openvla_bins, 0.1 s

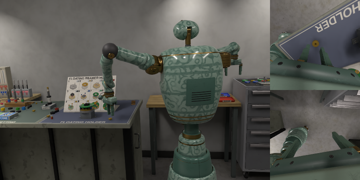R 799 -132 1869, 6 98 20, 99 -8 11, 110. L -168 162 1590, 5 98 20, -63 -12 76, 34. Base. Camera 511, -6 -98 -20

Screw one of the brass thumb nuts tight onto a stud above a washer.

128 128 128 128 128 128 255 127 130 128 128 128 128 78 128 128 128
